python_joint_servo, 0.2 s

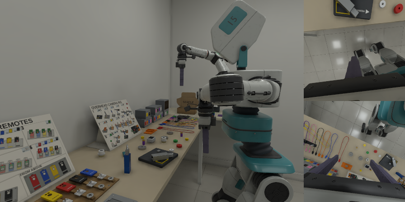R joints -10 131 33 98 -47 100 -153, 371 -347 394, 0 0 -100, 0 100 0, 128. L joints 96 52 -102 143 -91 81 78, 256 171 101, -5 -2 -100, -22 -97 3, 0. Torso joints 359. Base. Camera 380 998 429, 16 -98 -12, -99 -16 0
right.servo_j([-0.178, 2.283, 0.578, 1.702, -0.820, 1.744, -2.664])
right.gripper.move(0.128)
left.servo_j([1.671, 0.911, -1.787, 2.500, -1.592, 1.415, 1.353])
left.gripper.move(0.000)
torso.move(0.359)
base.move(0.000, 0.000, 0.000)

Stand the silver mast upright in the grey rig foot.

right.servo_j([-0.179, 2.283, 0.577, 1.701, -0.821, 1.744, -2.665])
left.servo_j([1.696, 0.849, -1.750, 2.417, -1.484, 1.460, 1.201])
left.gripper.move(0.040)
